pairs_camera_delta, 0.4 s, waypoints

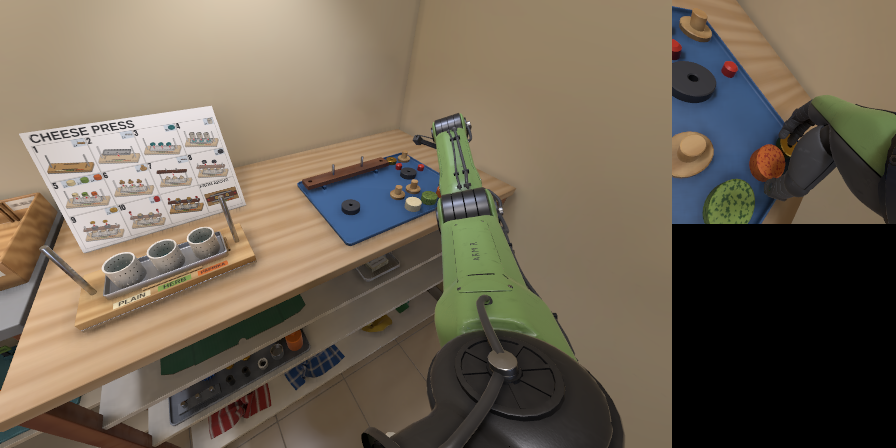R 357 -133 812, 9 80 59, 66 -49 57, 57, tips 15 11 125, 23 84 126, 7 83 126, -10 40 66. Base. Head -38 41. Camera 1352, 0 -75 -66

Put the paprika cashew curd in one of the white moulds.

position x=-2 y=+10 z=+9 rotation rx=+0.5 ry=+1.1 rz=+1.0 grip=-4 thumb thumb_x=-1 thumb_y=+1 thumb_z=+0 index index_x=+0 index_y=-3 index_z=+0 middle middle_x=-1 middle_y=-2 middle_z=+0 ring ring_x=+0 ring_y=+0 ring_z=+1 | head pan=+0.1 tilt=+0.1
